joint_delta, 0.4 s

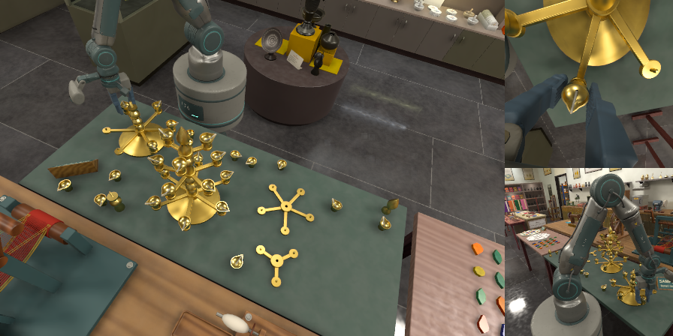R joints 19 23 130 -1 25 93, 415 -133 76, 2 -1 -100, 93 -35 2, 36. Torso joints 159. Base. Camera 874 710 878, -53 -26 -81, -54 84 9

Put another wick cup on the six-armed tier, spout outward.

R500504499500496500511 B500500500
